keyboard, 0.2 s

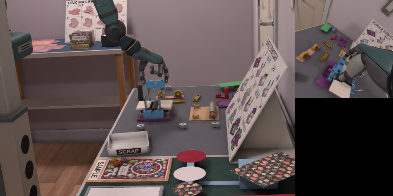R -9 475 1726, 4 99 16, 99 -2 -14, 43, tips 15 8 125, 16 87 126, 6 45 62. Base. Camera 591, -2 30 95, 100 8 0

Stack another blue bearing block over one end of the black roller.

> f1 x15
